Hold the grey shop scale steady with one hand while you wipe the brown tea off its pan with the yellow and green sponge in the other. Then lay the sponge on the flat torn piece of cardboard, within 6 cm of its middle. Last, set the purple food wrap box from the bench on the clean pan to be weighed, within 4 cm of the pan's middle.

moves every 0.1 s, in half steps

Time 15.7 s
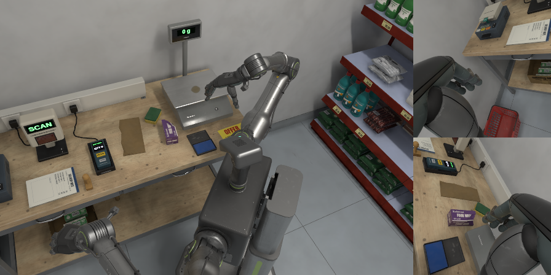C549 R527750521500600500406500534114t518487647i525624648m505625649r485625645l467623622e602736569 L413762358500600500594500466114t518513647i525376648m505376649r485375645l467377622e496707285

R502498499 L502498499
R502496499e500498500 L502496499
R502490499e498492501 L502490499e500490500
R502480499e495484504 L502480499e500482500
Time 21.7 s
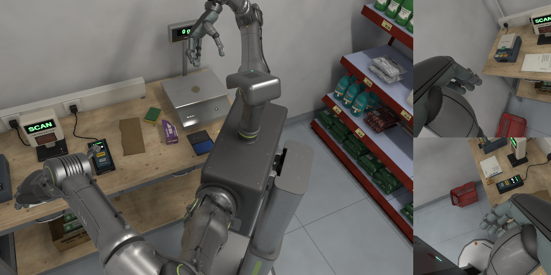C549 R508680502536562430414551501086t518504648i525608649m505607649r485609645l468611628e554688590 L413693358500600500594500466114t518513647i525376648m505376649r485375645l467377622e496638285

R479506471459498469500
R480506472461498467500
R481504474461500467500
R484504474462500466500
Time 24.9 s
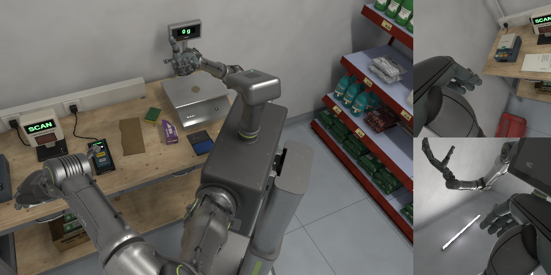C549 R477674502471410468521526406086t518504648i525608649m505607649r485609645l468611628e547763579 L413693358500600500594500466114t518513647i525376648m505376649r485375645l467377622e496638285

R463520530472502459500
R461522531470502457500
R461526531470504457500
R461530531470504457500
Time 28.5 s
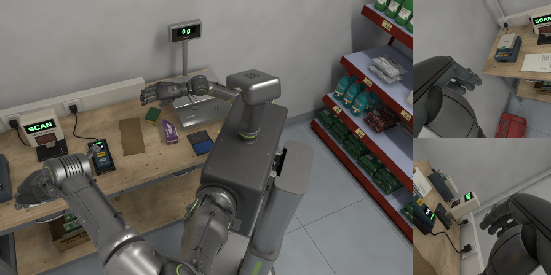C549 R448777541437574521425448458086t518504648i525608649m505607649r485609645l468611628e574787560 L413693358500600500594500466114t518513647i525376648m505376649r485375645l467377622e496638285

hold
hold
hold
R503498500
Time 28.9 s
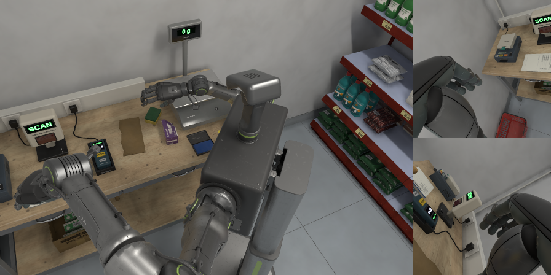C549 R448777541437575521425449458086t518504648i525608649m505607649r485609645l468611628e574787560 L413693358500600500594500466114t518513647i525376648m505376649r485375645l467377622e496638285

hold
R506506501500500497500
R514530501493502485500
R524558501486504470500
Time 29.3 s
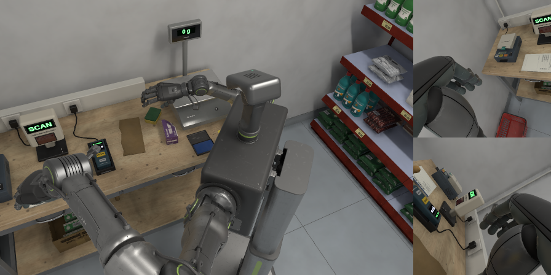C549 R449780541441578520423452459086t518504648i525608649m505607649r485609645l468611628e574787560 L413693358500600500594500466114t518513647i525376648m505376649r485375645l467377622e496638285

R533578499481506461500
R540586498478508456500
R544586498476508455500
R547582495476506455500
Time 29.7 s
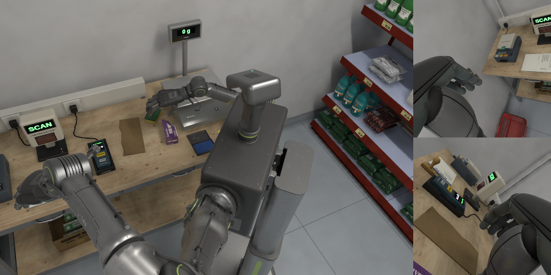C549 R456794540461591512411467468086t518504648i525608649m505607649r485609645l468611628e574789559 L413693358500600500594500466114t518513647i525376648m505376649r485375645l467377622e496638285

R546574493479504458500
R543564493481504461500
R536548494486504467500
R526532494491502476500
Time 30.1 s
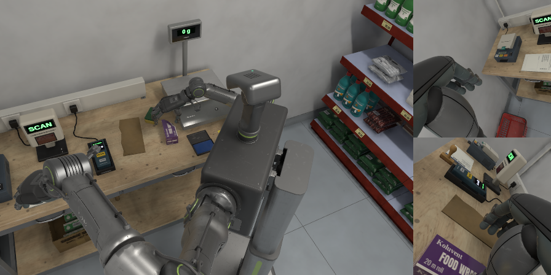C549 R463805539481598503405482472086t518504648i525608649m505607649r485609645l468611628e574790557 L413693358500600500594500466114t518513647i525376648m505376649r485375645l467377622e496638285

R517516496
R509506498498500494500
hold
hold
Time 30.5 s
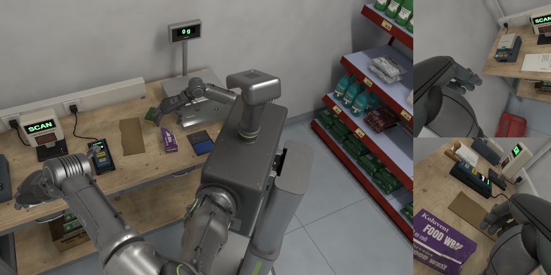C549 R465806539485599502405486473086t518504648i525608649m505607649r485609645l468611628e573791557 L413693358500600500594500466114t518513647i525376648m505376649r485375645l467377622e496638285

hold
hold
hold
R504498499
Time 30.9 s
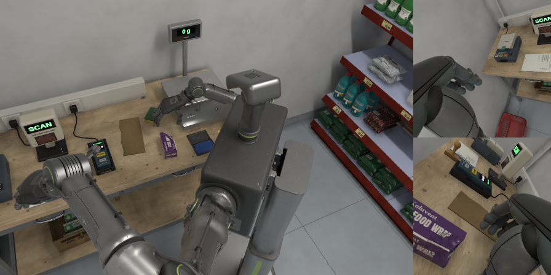C549 R465806539485599502405486473086t518504648i525608649m505607649r485609645l468611628e573791557 L413693358500600500594500466114t518513647i525376648m505376649r485375645l467377622e496638285

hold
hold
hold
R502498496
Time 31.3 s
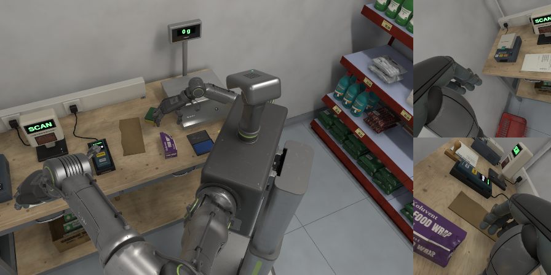C549 R465806539485599502405486473086t518504648i525608649m505607649r485609645l468611628e574791557 L413693358500600500594500466114t518513647i525376648m505376649r485375645l467377622e496638285

R503498487497500500500
R504496473494500499500
R507494448487500497500
R506494425483498495500
